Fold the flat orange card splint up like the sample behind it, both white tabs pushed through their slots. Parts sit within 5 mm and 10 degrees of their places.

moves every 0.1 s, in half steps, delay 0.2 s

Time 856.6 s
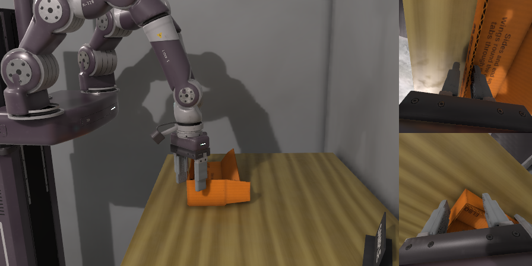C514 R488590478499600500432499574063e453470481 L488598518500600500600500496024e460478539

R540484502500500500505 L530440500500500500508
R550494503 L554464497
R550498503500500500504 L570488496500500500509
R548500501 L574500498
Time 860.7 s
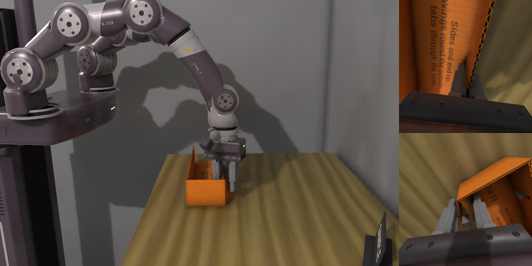C514 R511597484500600500406500533028e465487485 L511606517500600500600500497007e472494540

R498498506500472500490
R498498504500476500492
R500498504500480500494 L498504500500500498500
R500498504500488500500
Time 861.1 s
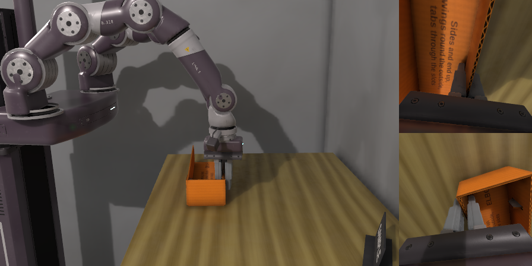C514 R510597485499600500401499511012e465487486 L511606517500600500600500497007e473494540

hold
hold
R498474502500500500522 L498474500500500498525
R498450502 L496442502
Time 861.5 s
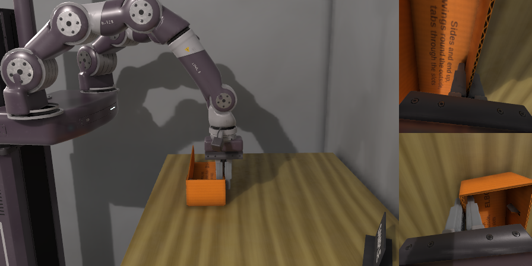C514 R510597485499600500400499503010e465487486 L511606517499600500600501497007e473494540

R498438502 L496424502
R496440502500502500505 L496422502
R492444500 L498424500
R486446501500500500516 L496428500500500500517
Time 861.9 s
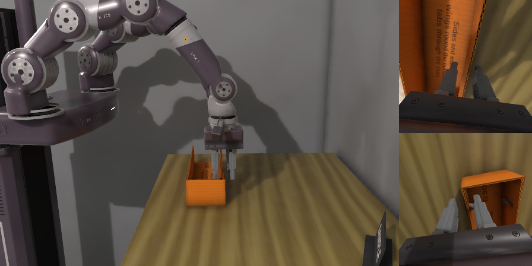C514 R510586486500600500400500503037e461478486 L510592517500600500600499497032e469483542

R476450501 L482432503
R464454502500500500517 L464436504500500500521
R458456502 L452440503
R460462502 L452450503
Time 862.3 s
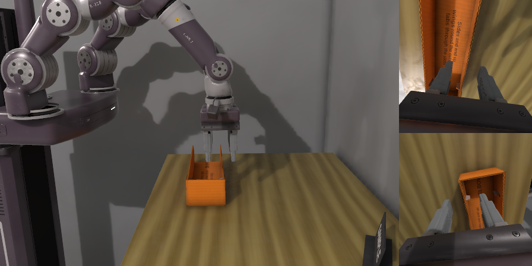C514 R506576486500600500400500503066e454469486 L508579517501600499600499497062e462472545

R474478501 L468472502
R490492503500500502500 L488490501
hold
R500500500
